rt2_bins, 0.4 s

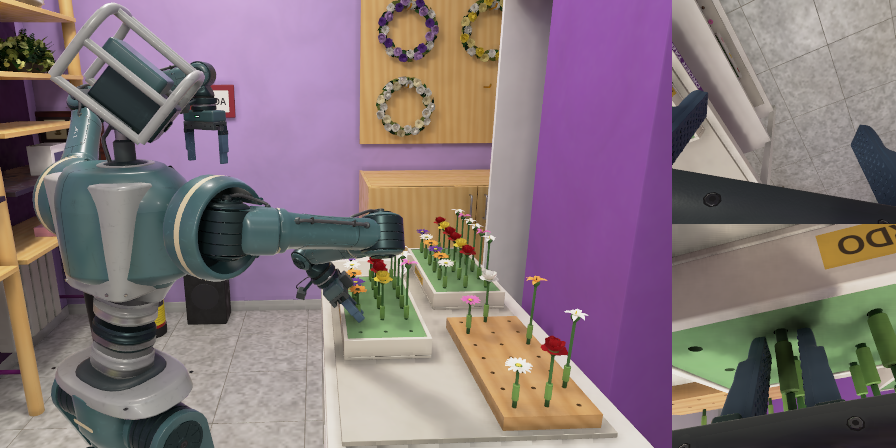R 481 -237 78, 36 -51 -78, 81 59 -1, 22. L 374 164 464, 0 0 -100, 0 100 0, 110. Base. Camera -521 -837 639, 80 54 -26, 55 -83 0

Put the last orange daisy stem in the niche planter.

0 126 130 132 128 128 128 204 128 128 128 128 128 128 0 128 128 128
